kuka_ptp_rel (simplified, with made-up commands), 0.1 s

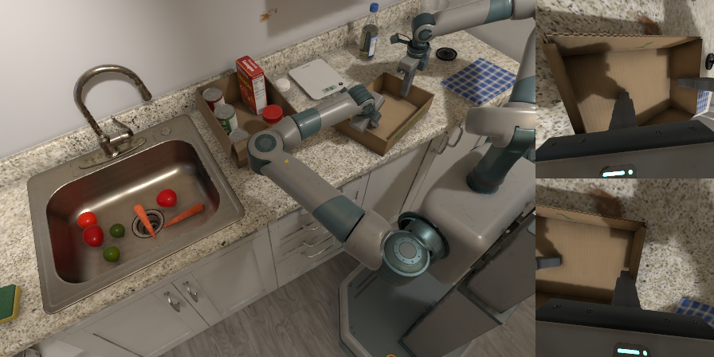R joints -28 129 29 118 118 -71 37, 488 -369 198, 0 0 -100, 10 -100 0, 0. L joints 97 11 -88 112 -93 59 -70, 472 -190 165, 6 -54 -84, 7 -83 55, 0. Torso joints 567. Base. Camera -28 635 1113, 49 -33 -81, -64 -77 -8

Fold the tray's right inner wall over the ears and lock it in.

R: PTP_REL {A1 -0.14, A2 0.03, A3 -0.03, A4 -0.09, A5 -0.02, A6 0.09, A7 -0.07}
R: GRIP(0.1)
L: PTP_REL {A1 -0.02, A2 -0.03, A3 0.00, A4 -0.13, A5 0.07, A6 0.01, A7 -0.11}
L: GRIP(0.3)
